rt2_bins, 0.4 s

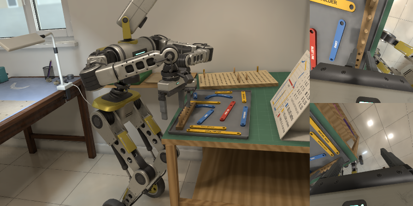R 490 -310 163, 0 0 -100, 0 -100 0, 110. L 377 -34 73, 0 0 -100, -96 -29 0, 26. Base. Camera 1038 -1152 564, -56 75 -34, 82 57 -9

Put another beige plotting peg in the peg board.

0 128 128 128 128 128 128 0 128 128 109 128 128 128 196 128 128 128
